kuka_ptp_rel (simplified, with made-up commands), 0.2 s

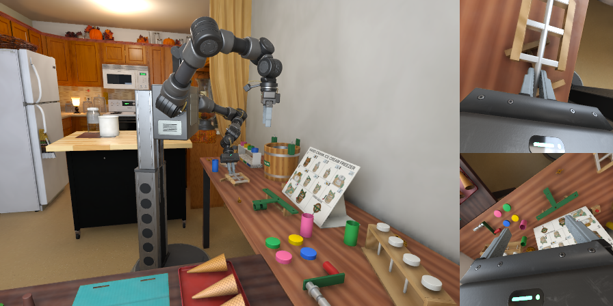R joints -34 140 41 99 -76 38 136, 494 -396 412, 0 0 -100, 0 100 0, 110. L joints 73 34 -118 130 -25 -41 -95, 352 75 51, 20 -53 -82, -94 -34 0, 12. Torso joints 783. Base. Camera 385 -1447 519, -3 97 -22, 100 4 3

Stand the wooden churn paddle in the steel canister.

R: PTP_REL {A1 -0.03, A2 -0.02, A3 -0.03, A4 -0.04, A5 0.01, A6 -0.01, A7 -0.06}
L: PTP_REL {A1 5.14, A2 -1.33, A3 -0.60, A4 2.05, A5 -4.23, A6 -1.65, A7 1.97}
L: GRIP(0.0)
